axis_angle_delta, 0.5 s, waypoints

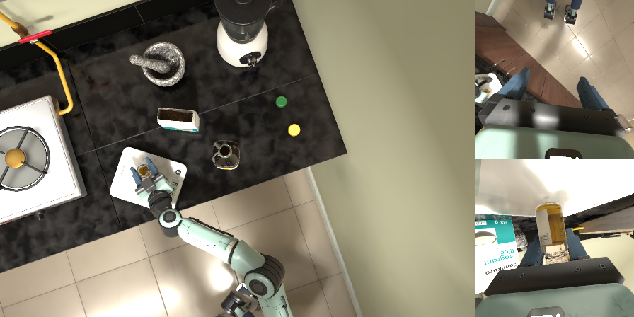R 631 -397 73, 82 -33 -47, 37 93 0, 44. L 297 -12 291, 0 0 -100, 0 100 0, 94. Camera 342 -505 1456, 4 -6 -100, -82 -57 0

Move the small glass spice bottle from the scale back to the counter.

right position: -6.3 -0.5 3.8; rotation: 0.43 -0.60 -0.68 0.7; gripper: 3.4
